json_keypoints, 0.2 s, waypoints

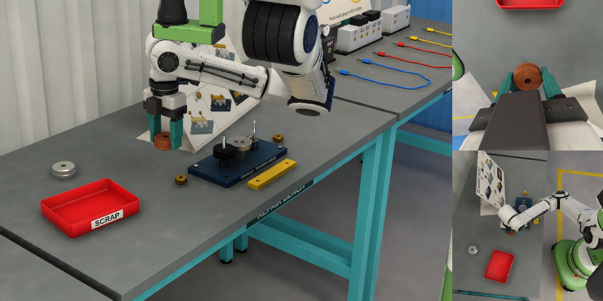R 654 -221 126, 0 0 -100, 95 -32 0, 56. Base. Camera 28 1107 797, 30 -85 -43, -94 -34 1
{"arm": {"points": [654.0, -220.8, 246.0, 618.0, -208.8, 126.1, 689.6, -233.0, 126.0]}, "base": [0.0, 0.0, 0.000]}

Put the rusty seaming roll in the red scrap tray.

{"arm": {"points": [684.6, -167.5, 239.4, 653.9, -156.7, 119.4, 715.7, -177.6, 119.4]}}
